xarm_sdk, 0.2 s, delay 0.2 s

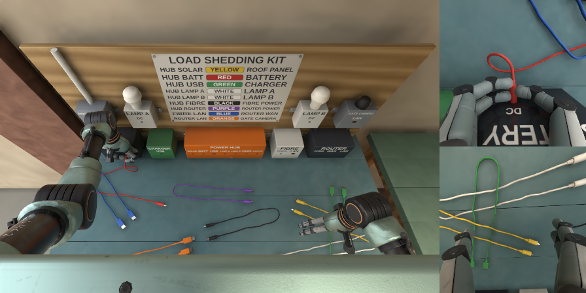R 260 -341 77, 0 0 -100, 0 100 0, 126, tips 0 -75 146, 12 74 147, -12 74 147. L 538 378 35, -4 0 -100, 7 100 0, 3, tips 0 11 129, 12 -8 130, -12 -9 131. Base. Head 0 58. Camera 122 0 816, 52 0 -85, 0 -100 0
right.set_servo_cartesian([260.5, -341.3, 77.2, 180.0, 0.1, -179.8])
right.set_gripper_position(850)
right.move_thumb(0.0, -74.9, 145.6)
right.move_index(11.5, 73.7, 146.7)
right.move_middle(-11.5, 73.7, 146.7)
left.set_servo_cartesian([538.4, 378.4, 34.8, -179.9, -2.2, 176.1])
left.set_gripper_position(19)
left.move_thumb(0.0, 11.4, 128.9)
left.move_index(11.5, -8.0, 130.4)
left.move_middle(-11.5, -9.2, 130.5)
base.move(0.0, 0.0, 0.0)
head.move(0.0, 58.5)

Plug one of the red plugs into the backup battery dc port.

right.set_servo_cartesian([283.1, -333.3, 74.9, 180.0, 0.0, -196.6])
right.set_gripper_position(720)
right.move_thumb(0.0, -61.8, 145.7)
right.move_index(11.5, 61.7, 146.7)
right.move_middle(-11.5, 61.7, 146.7)
left.set_servo_cartesian([537.5, 377.4, 34.7, -179.9, -2.4, 176.1])
left.set_gripper_position(11)
left.move_thumb(0.0, 13.4, 127.9)
left.move_index(11.5, -14.0, 128.4)
left.move_middle(-11.5, -14.1, 128.5)
base.move(-0.2, 0.0, 0.0)
head.move(-0.1, 58.3)
